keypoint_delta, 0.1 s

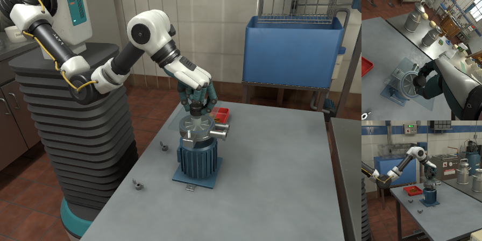R 20 337 597, 0 100 0, 96 0 -29, 28, tips 15 25 124, 23 68 126, 6 68 125, -10 43 56, -22 42 51. Base. Camera 552, -3 53 85, 100 6 0

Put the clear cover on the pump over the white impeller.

R500503500513501495486501503t502521494i499488497m500491497r500500500l501499501 B500500500
